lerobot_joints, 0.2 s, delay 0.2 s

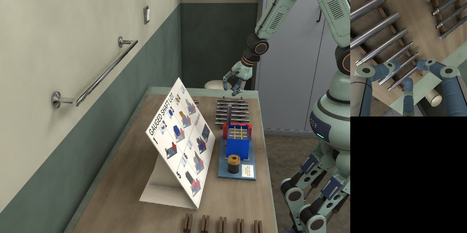R joints 29 17 131 -30 1 81, 377 -236 125, 32 -25 -91, 13 -94 31, 35, tips 0 -25 147, 22 13 147, -22 12 147. Torso joints 280. Base. Camera 873 1106 750, -15 -87 -47, -98 18 -3
{"j1.pos": 28.8, "j2.pos": 17.1, "j3.pos": 131.4, "j4.pos": -29.7, "j5.pos": 1.4, "j6.pos": 81.4, "grip.pos": 24, "thumb_x.pos": 0.0, "thumb_y.pos": -25.3, "thumb_z.pos": 146.6, "index_x.pos": 21.8, "index_y.pos": 12.7, "index_z.pos": 146.8, "middle_x.pos": -22.0, "middle_y.pos": 12.5, "middle_z.pos": 146.9, "t1.pos": 279.8, "forward.pos": 0.0, "left.pos": 0.0, "turn_left.pos": 0.0}

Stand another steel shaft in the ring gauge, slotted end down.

{"j1.pos": 37.2, "j2.pos": 25.4, "j3.pos": 114.1, "j4.pos": 2.7, "j5.pos": 28.3, "j6.pos": 63.7, "grip.pos": 25, "thumb_x.pos": 0.0, "thumb_y.pos": -25.5, "thumb_z.pos": 146.8, "index_x.pos": 22.2, "index_y.pos": 12.4, "index_z.pos": 147.0, "middle_x.pos": -22.1, "middle_y.pos": 12.7, "middle_z.pos": 146.9, "t1.pos": 279.8, "forward.pos": 0.2, "left.pos": 0.2, "turn_left.pos": 0.0}
